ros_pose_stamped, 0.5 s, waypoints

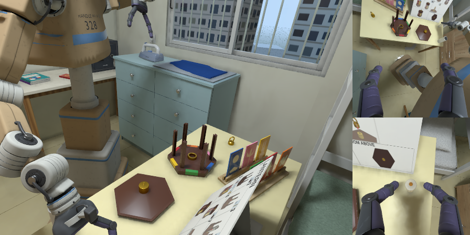R 306 -665 95, 54 -31 -78, -50 -87 0, 55, tips 0 -36 146, 0 35 146. L 263 99 521, 14 -47 -87, -55 -77 33, 126, tips 0 75 146, 0 -74 147. Base. Camera 437 -918 597, 2 89 -45, 100 2 7
right_pose: {position: {x: 0.3062, y: -0.6655, z: 0.0952}, orientation: {x: 0.913, y: -0.242, z: 0.318, w: 0.086}}
right_gripper: {position: 0.0547}
right_thumb: {thumb_x: 0.0000, thumb_y: -0.0358, thumb_z: 0.1461}
right_index: {index_x: 0.0000, index_y: 0.0355, index_z: 0.1464}
left_pose: {position: {x: 0.2633, y: 0.0994, z: 0.5212}, orientation: {x: 0.931, y: -0.262, z: 0.135, w: 0.216}}
left_gripper: {position: 0.1261}
left_thumb: {thumb_x: 0.0000, thumb_y: 0.0746, thumb_z: 0.1460}
left_index: {index_x: 0.0000, index_y: -0.0741, index_z: 0.1465}
base: {forward: 0.0000, left: 0.0000, turn_left: 0.000}

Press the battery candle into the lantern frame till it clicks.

right_pose: {position: {x: 0.3089, y: -0.6662, z: 0.0770}, orientation: {x: 0.913, y: -0.243, z: 0.318, w: 0.087}}
right_gripper: {position: 0.0548}
right_thumb: {thumb_x: 0.0000, thumb_y: -0.0356, thumb_z: 0.1453}
right_index: {index_x: 0.0000, index_y: 0.0356, index_z: 0.1469}
left_pose: {position: {x: 0.2634, y: 0.0998, z: 0.5211}, orientation: {x: 0.931, y: -0.262, z: 0.136, w: 0.217}}
base: {forward: 0.0005, left: 0.0005, turn_left: 0.000}
